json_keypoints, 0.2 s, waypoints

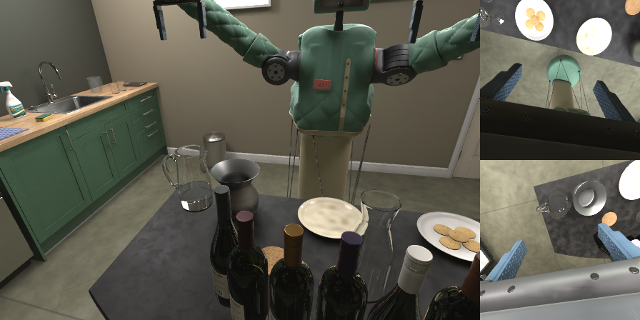R 614 -427 553, 0 0 -100, 0 100 0, 110. L 609 201 524, 0 0 -100, 0 -100 0, 110. Camera 1361 -49 577, -85 -27 -45, -27 96 -5
{"right": {"points": [613.8, -427.1, 673.4, 613.7, -492.0, 553.3, 613.7, -362.0, 553.4]}, "left": {"points": [609.0, 201.4, 644.3, 609.0, 136.5, 524.2, 608.9, 266.5, 524.3]}}

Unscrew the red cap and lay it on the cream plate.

{"right": {"points": [614.4, -427.3, 672.6, 614.3, -492.2, 552.6, 614.3, -362.2, 552.7]}, "left": {"points": [609.4, 201.2, 644.1, 609.4, 136.3, 524.0, 609.3, 266.3, 524.1]}}
